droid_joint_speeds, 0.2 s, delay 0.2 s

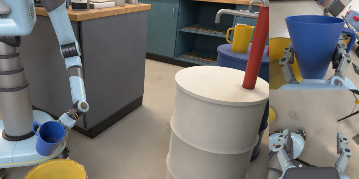R joints 28 29 97 31 -115 4, 485 -406 677, 0 0 -100, 0 -100 0, 104. L joints -7 13 61 -49 51 -104, 379 219 448, 77 -60 -22, -43 -73 53, 92. Torso joints 267. Camera 1313 406 1106, -89 18 -42, 18 98 3

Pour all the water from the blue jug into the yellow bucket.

[0.00, 0.01, 0.01, 0.01, 0.00, 0.00, 0.00, 0.14, 0.27, 0.14, 0.27, -0.14, -0.12, 0.21, 0.000]
